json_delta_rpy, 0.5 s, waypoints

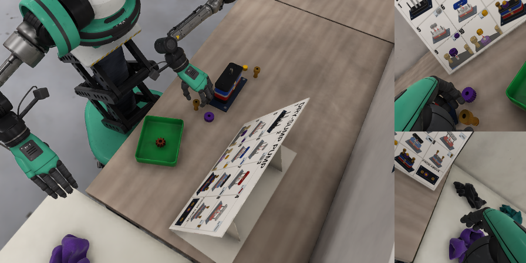R 462 -480 207, 0 0 -100, 100 0 0, 96, tips 15 -12 123, 21 106 124, 4 106 125, -13 107 122, -28 104 102. L 492 8 54, 6 2 -100, -98 -21 -7, 40, tips 15 -19 124, 21 -74 125, 4 -74 125, -12 -75 122, -28 -78 109. Base. Camera 953 -508 997, -34 39 -86, 74 67 1

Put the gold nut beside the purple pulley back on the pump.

{"right": {"position": {"x": -0.3, "y": 0.4, "z": 0.4}, "rotation": {"roll": -0.1, "pitch": 0.0, "yaw": 0.0}, "thumb": {"thumb_x": -0.1, "thumb_y": 0.1, "thumb_z": 0.0}}, "left": {"position": {"x": 0.7, "y": -0.2, "z": -11.3}, "grip": 0.27, "thumb": {"thumb_x": 0.1, "thumb_y": -6.5, "thumb_z": 0.0}, "index": {"index_x": 0.0, "index_y": 9.5, "index_z": 0.0}, "middle": {"middle_x": 0.0, "middle_y": 9.4, "middle_z": 0.0}, "ring": {"ring_x": 0.0, "ring_y": 10.5, "ring_z": 0.0}, "little": {"little_x": -0.1, "little_y": 9.2, "little_z": 0.0}}, "base": {"forward": -0.2, "left": 0.2, "turn_left": 0.0}}
